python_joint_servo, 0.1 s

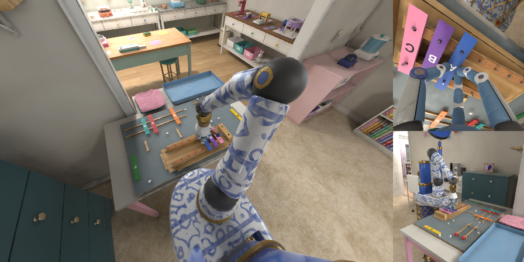R joints 69 27 57 133 -37 40 -75, 363 -107 68, -2 0 -100, -1 100 0, 9, tips 0 -26 146, 4 3 147, -6 3 146. Torso joints 464. Base. Camera 6 117 720, 53 -27 -80, -46 -89 0
arm.servo_j([1.212, 0.469, 1.001, 2.318, -0.652, 0.690, -1.301])
arm.gripper.move(0.009)
arm.move_thumb(0.000, -0.026, 0.146)
arm.move_index(0.004, 0.003, 0.147)
arm.move_middle(-0.006, 0.003, 0.146)
torso.move(0.464)
base.move(0.000, 0.000, 0.000)

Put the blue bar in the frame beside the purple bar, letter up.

arm.servo_j([1.212, 0.469, 1.000, 2.318, -0.652, 0.690, -1.300])
arm.gripper.move(0.000)
arm.move_thumb(0.000, -0.019, 0.143)
arm.move_index(0.007, 0.004, 0.142)
arm.move_middle(-0.007, 0.004, 0.142)
